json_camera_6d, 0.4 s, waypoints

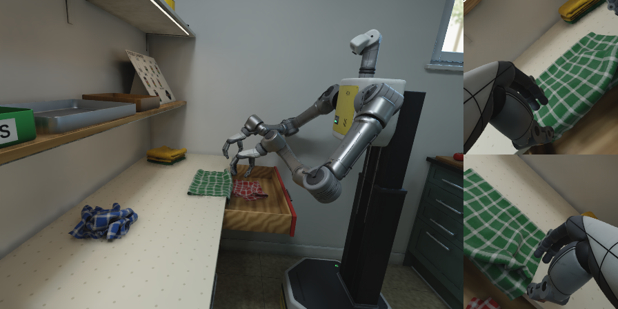R 5 11 1494, -11 96 25, -99 -7 -16, 42, tips 14 22 134, 25 80 136, 6 80 135, -11 80 131. L 44 91 1243, -23 93 29, 95 28 -14, 35, tips 14 -25 134, 25 -76 136, 7 -76 135, -11 -77 131. Base. Camera 1313, 7 -96 -26
{"right": {"position": [0.005, 0.011, 1.494], "rotation": [0.135, 0.268, -0.954, -0.985, -0.066, -0.158], "gripper": 0.042, "thumb": [0.014, 0.022, 0.134], "index": [0.025, 0.080, 0.136], "middle": [0.006, 0.080, 0.135], "ring": [-0.011, 0.080, 0.131]}, "left": {"position": [0.044, 0.091, 1.243], "rotation": [0.214, -0.241, 0.947, 0.948, 0.284, -0.142], "gripper": 0.035, "thumb": [0.014, -0.025, 0.134], "index": [0.025, -0.076, 0.136], "middle": [0.007, -0.076, 0.135], "ring": [-0.011, -0.077, 0.131]}, "base": [0.000, 0.000, 0.000]}

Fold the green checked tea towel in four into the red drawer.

{"right": {"position": [-0.028, 0.061, 1.496], "rotation": [0.135, 0.267, -0.954, -0.986, -0.062, -0.157], "gripper": 0.042, "thumb": [0.013, 0.021, 0.134], "index": [0.025, 0.080, 0.136], "middle": [0.007, 0.080, 0.135], "ring": [-0.011, 0.080, 0.131]}, "left": {"position": [0.044, 0.091, 1.243], "rotation": [0.214, -0.244, 0.946, 0.947, 0.289, -0.140], "gripper": 0.035, "thumb": [0.015, -0.024, 0.135], "index": [0.025, -0.076, 0.136], "middle": [0.007, -0.076, 0.135], "ring": [-0.011, -0.076, 0.131]}, "base": [0.000, 0.000, 0.000]}
